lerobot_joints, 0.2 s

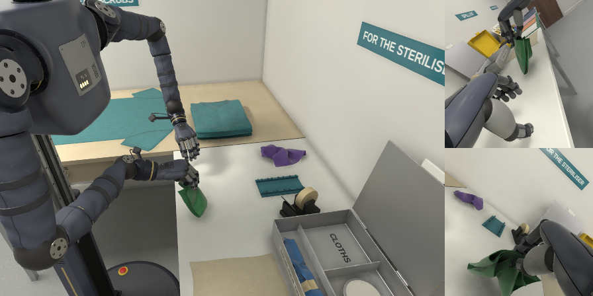R joints 5 17 -78 104 -59 -62 81, 342 72 977, 50 16 -85, 81 26 53, 1, tips 15 34 126, 21 50 125, 4 51 127, -13 47 122, -28 49 109. L joints 48 74 -122 97 38 33 2, 277 296 918, 16 -30 -94, -44 83 -34, 57, tips 15 -11 125, 21 -83 125, 4 -83 126, -13 -83 122, -28 -86 109. Torso joints 937. Base. Camera 496 -663 1611, -6 83 -56, 100 6 -1
{"right_j1.pos": 4.6, "right_j2.pos": 17.1, "right_j3.pos": -78.2, "right_j4.pos": 103.9, "right_j5.pos": -59.1, "right_j6.pos": -62.2, "right_j7.pos": 80.6, "right_grip.pos": 1, "right_thumb_x.pos": 14.7, "right_thumb_y.pos": 34.5, "right_thumb_z.pos": 126.0, "right_index_x.pos": 21.0, "right_index_y.pos": 49.6, "right_index_z.pos": 125.3, "right_middle_x.pos": 4.4, "right_middle_y.pos": 51.3, "right_middle_z.pos": 126.6, "right_ring_x.pos": -12.7, "right_ring_y.pos": 47.1, "right_ring_z.pos": 122.0, "right_little_x.pos": -28.0, "right_little_y.pos": 49.3, "right_little_z.pos": 109.3, "left_j1.pos": 47.6, "left_j2.pos": 73.6, "left_j3.pos": -122.5, "left_j4.pos": 96.5, "left_j5.pos": 37.7, "left_j6.pos": 33.1, "left_j7.pos": 2.3, "left_grip.pos": 60, "left_thumb_x.pos": 15.1, "left_thumb_y.pos": -10.8, "left_thumb_z.pos": 124.6, "left_index_x.pos": 21.2, "left_index_y.pos": -82.9, "left_index_z.pos": 125.3, "left_middle_x.pos": 4.0, "left_middle_y.pos": -83.1, "left_middle_z.pos": 125.5, "left_ring_x.pos": -12.7, "left_ring_y.pos": -83.1, "left_ring_z.pos": 121.7, "left_little_x.pos": -27.8, "left_little_y.pos": -85.7, "left_little_z.pos": 109.4, "t1.pos": 936.9, "forward.pos": 0.0, "left.pos": 0.0, "turn_left.pos": 0.0}

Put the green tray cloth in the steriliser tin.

{"right_j1.pos": 8.7, "right_j2.pos": 17.3, "right_j3.pos": -74.9, "right_j4.pos": 109.4, "right_j5.pos": -47.7, "right_j6.pos": -64.3, "right_j7.pos": 71.7, "right_grip.pos": 0, "right_thumb_x.pos": 15.8, "right_thumb_y.pos": 51.1, "right_thumb_z.pos": 121.1, "right_index_x.pos": 20.3, "right_index_y.pos": 43.4, "right_index_z.pos": 122.6, "right_middle_x.pos": 4.2, "right_middle_y.pos": 47.2, "right_middle_z.pos": 124.2, "right_ring_x.pos": -12.6, "right_ring_y.pos": 47.1, "right_ring_z.pos": 121.9, "right_little_x.pos": -28.0, "right_little_y.pos": 49.3, "right_little_z.pos": 109.3, "left_j1.pos": 47.5, "left_j2.pos": 73.5, "left_j3.pos": -122.4, "left_j4.pos": 96.4, "left_j5.pos": 37.7, "left_j6.pos": 33.1, "left_j7.pos": 2.3, "left_grip.pos": 60, "left_thumb_x.pos": 15.1, "left_thumb_y.pos": -10.6, "left_thumb_z.pos": 124.6, "left_index_x.pos": 21.2, "left_index_y.pos": -82.6, "left_index_z.pos": 125.3, "left_middle_x.pos": 4.0, "left_middle_y.pos": -83.1, "left_middle_z.pos": 125.5, "left_ring_x.pos": -12.7, "left_ring_y.pos": -83.0, "left_ring_z.pos": 121.7, "left_little_x.pos": -27.8, "left_little_y.pos": -85.7, "left_little_z.pos": 109.4, "t1.pos": 937.3, "forward.pos": 0.1, "left.pos": 0.0, "turn_left.pos": 0.0}
